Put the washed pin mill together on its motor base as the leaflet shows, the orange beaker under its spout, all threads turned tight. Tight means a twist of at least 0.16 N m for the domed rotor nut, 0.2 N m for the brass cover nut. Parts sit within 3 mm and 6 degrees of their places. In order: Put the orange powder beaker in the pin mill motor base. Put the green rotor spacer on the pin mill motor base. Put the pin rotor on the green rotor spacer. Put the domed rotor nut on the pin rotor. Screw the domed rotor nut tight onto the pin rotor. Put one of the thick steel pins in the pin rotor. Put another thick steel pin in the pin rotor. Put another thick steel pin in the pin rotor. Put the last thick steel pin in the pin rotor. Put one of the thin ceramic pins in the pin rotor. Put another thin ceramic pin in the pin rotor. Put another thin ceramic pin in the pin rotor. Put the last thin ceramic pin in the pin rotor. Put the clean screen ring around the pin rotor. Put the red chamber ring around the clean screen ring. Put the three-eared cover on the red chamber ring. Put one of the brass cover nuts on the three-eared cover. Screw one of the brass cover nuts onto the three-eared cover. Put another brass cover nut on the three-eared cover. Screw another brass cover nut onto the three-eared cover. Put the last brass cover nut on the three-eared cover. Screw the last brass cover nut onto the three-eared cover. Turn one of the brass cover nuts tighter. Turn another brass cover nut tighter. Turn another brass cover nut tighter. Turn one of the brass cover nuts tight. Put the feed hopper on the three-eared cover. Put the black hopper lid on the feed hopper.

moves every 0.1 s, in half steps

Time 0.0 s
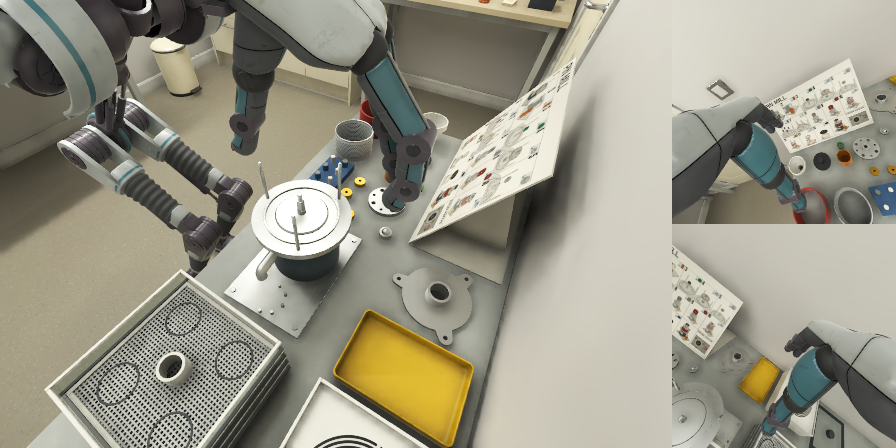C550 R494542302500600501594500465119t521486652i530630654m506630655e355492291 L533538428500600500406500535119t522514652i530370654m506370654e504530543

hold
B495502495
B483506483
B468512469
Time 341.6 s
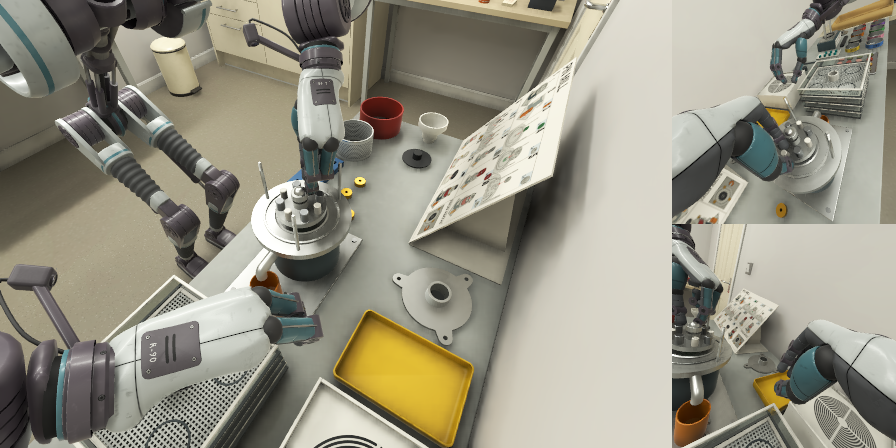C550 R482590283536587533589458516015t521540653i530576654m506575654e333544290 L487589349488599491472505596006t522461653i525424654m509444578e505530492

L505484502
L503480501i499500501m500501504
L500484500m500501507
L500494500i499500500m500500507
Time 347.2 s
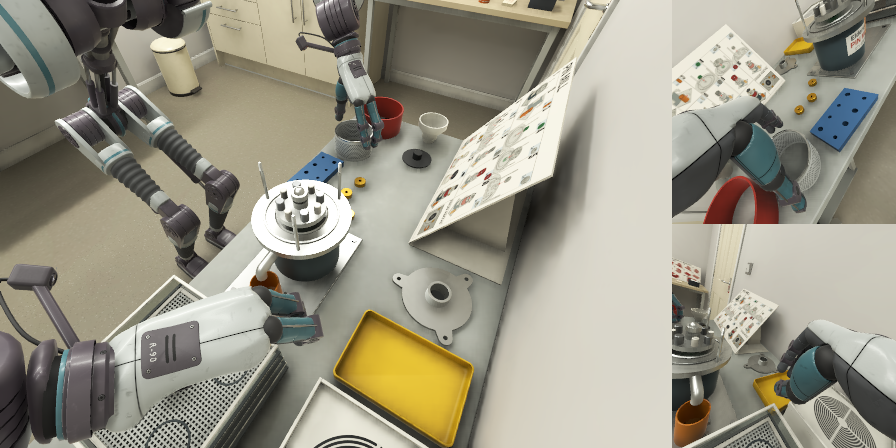C550 R481590283536587533589458516015t521540653i530576654m506575654e333544290 L509616427500600499448501585119t521514652i529370653m506370655e490545564

L500518500t500499501i500502501m500501500
L500510500500502500500t500496501i500505501m500505500
L500504500500504500500t500492502i500508501m500508500
L500500500500504500500t500490501i500509500m500510500
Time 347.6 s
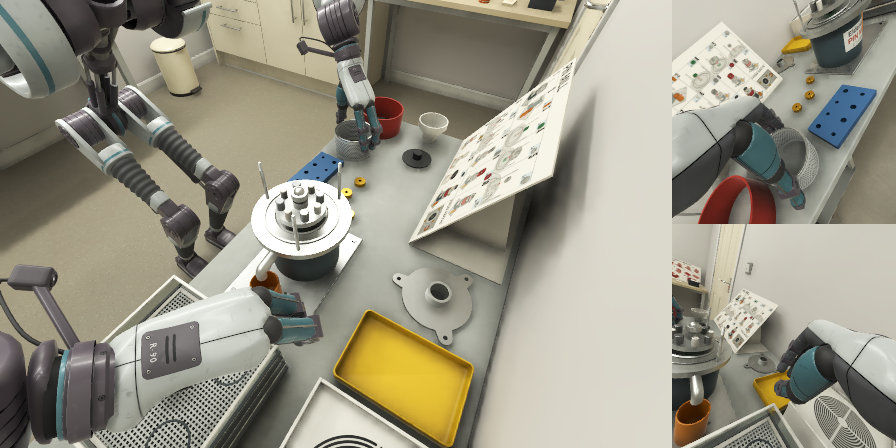C550 R482590283536587533589458516015t521540653i530576654m506575654e333544290 L509618427500600499449501586114t521510653i529376655m506375655e490546564

Lt500489501i501510500m500511500
Lt500495501i501505500m500505500
Lt500505499i500501500m500499500
Lt500502500i500503501m500501500
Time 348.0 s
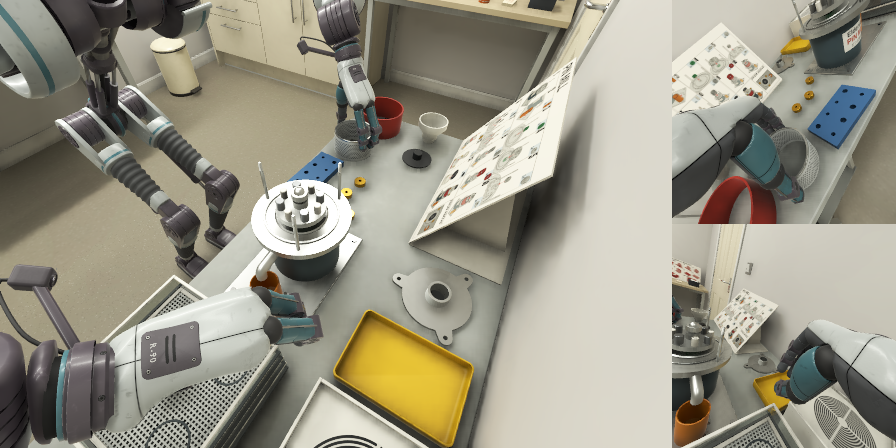C550 R482590283536587533589458516015t521540653i530576654m506575654e333544290 L509618427500600499449501586103t521507654i530383654m506382655e490546564

Lt500491502i500509501m500505500
Lt501485502i500511501m500506500
hold
L500498500m500504500
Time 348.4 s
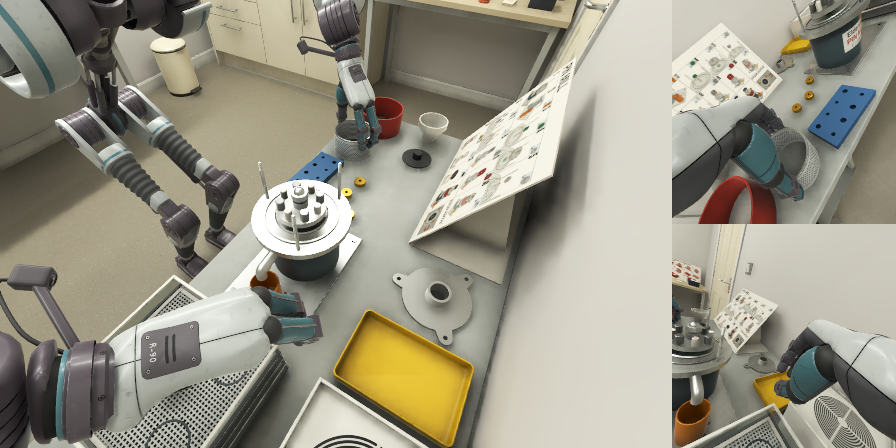C550 R481590283536587533589458516015t521540653i530576654m506575654e333544290 L509618427500600499449501586096t521502655i530386655m506385655e490546564

L500486500i499510500
L498472496
L495452483t499490502
L490436465e513470470
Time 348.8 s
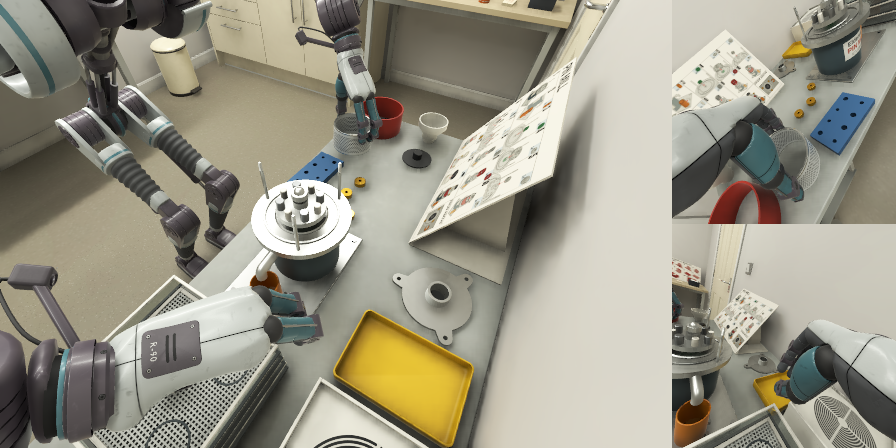C550 R482590284536587533589458516015t521540653i530576654m506575654e333544290 L509613426500600499449501586096t521503654i530386655m506386655e490545563

L484424448e521458452
L479420435e524450440
L478420427
L476422423
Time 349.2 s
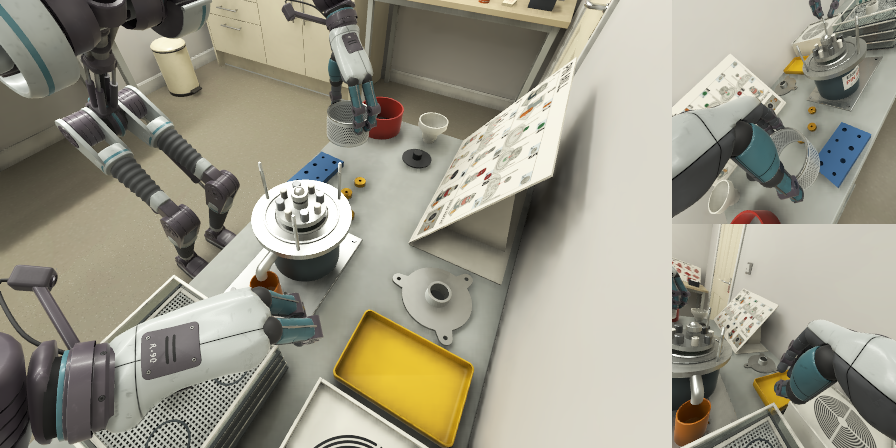C550 R481590283536587533589458516015t521540653i530576654m506575654e333544290 L504595411500600499449501586097t521504654i530386655m506386655e495535551

L473426422
L475428420e519450416
L475432420e513446414
L473432416e510446415
